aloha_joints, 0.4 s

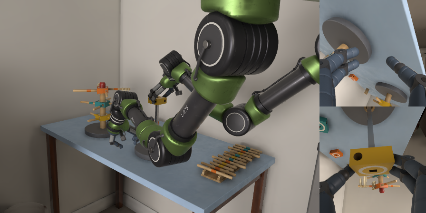R joints -18 38 88 -45 -94 -84, 759 -90 267, 59 11 -80, -17 99 0, 53, tips 0 -35 145, 12 35 146, -12 35 146. L joints -8 32 74 -11 -79 -95, 730 85 96, 24 -52 -82, 42 82 -40, 45, tips 0 32 146, 12 -31 146, -12 -30 146. Torso joints 591. Base. Camera -306 678 582, 78 -57 -26, -58 -81 4
[-0.138, 0.550, 1.292, -0.193, -1.387, -1.662, 0.36, 0.000, 0.032, 0.146, 0.012, -0.031, 0.146, -0.012, -0.030, 0.146, -0.320, 0.659, 1.532, -0.779, -1.637, -1.465, 0.42, 0.000, -0.035, 0.145, 0.012, 0.035, 0.146, -0.012, 0.035, 0.146, 0.591, 0.000, 0.000, 0.000]

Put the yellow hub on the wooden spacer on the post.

[-0.138, 0.550, 1.292, -0.193, -1.387, -1.662, 0.36, 0.000, 0.032, 0.146, 0.012, -0.030, 0.146, -0.012, -0.031, 0.146, -0.319, 0.632, 1.509, -0.777, -1.601, -1.431, 0.31, 0.000, -0.004, 0.136, 0.012, 0.008, 0.138, -0.012, 0.008, 0.139, 0.591, 0.000, 0.000, 0.000]
